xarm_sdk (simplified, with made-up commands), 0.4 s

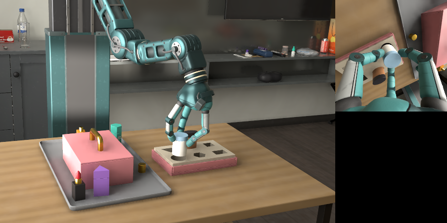R 586 134 94, -5 -27 -96, -75 -63 21, 36, tips 0 -26 152, 23 13 152, -23 13 152. Base. Camera 1623 -352 514, -88 38 -29, 38 92 5
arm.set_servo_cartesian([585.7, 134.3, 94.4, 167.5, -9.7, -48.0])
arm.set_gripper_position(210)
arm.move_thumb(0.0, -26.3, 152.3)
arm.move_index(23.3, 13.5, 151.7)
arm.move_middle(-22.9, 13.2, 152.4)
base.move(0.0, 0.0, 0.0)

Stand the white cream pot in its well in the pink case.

arm.set_servo_cartesian([585.5, 133.0, 92.5, 167.6, -9.2, -48.0])
arm.set_gripper_position(123)
arm.move_thumb(0.0, -15.3, 148.3)
arm.move_index(11.3, 6.5, 146.7)
arm.move_middle(-9.7, 3.1, 146.3)
base.move(-0.1, 0.0, 0.0)
